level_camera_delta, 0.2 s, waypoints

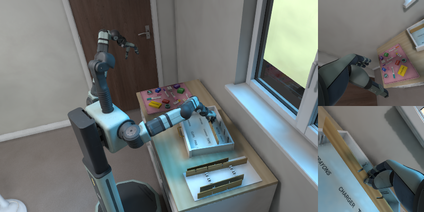R 256 1183 1342, 1 100 7, 96 -4 29, 0, tips 13 33 104, 18 47 105, 3 45 105, -11 42 102. L -259 774 1627, 0 100 0, -77 0 -64, 81, tips 13 10 103, 18 -89 104, 3 -89 105, -11 -90 102. Base. Camera 2025, -5 60 79, 100 9 0

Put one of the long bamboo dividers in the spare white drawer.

R500509499499500500500t499509497i499494498m500498499r500499499 L500500500500500500500 B500500500
